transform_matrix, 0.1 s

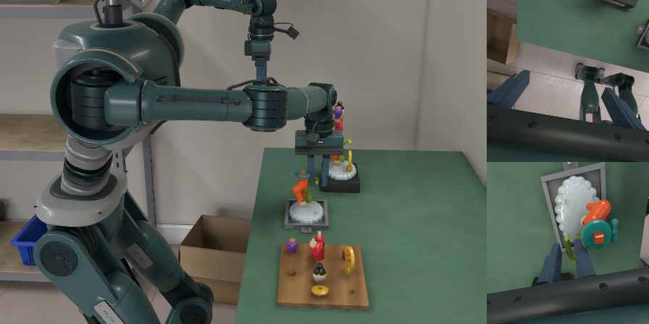R 473 82 81, 0 -1 -100, -100 -3 0, 20. L 325 343 252, 0 0 -100, 0 -100 0, 110. Base. Camera 413 -1366 702, -8 93 -37, 100 8 -1
right matrix: 0.025 -1.000 0.003 0.473 -1.000 -0.025 -0.010 0.082 0.010 -0.002 -1.000 0.081; gripper: 0.020
left matrix: 1.000 0.000 0.000 0.325 0.000 -1.000 -0.001 0.343 0.000 0.001 -1.000 0.252; gripper: 0.110
base: 0.000 0.000 0.000

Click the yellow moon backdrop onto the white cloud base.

right matrix: 0.025 -1.000 0.003 0.473 -1.000 -0.025 -0.010 0.082 0.010 -0.002 -1.000 0.095
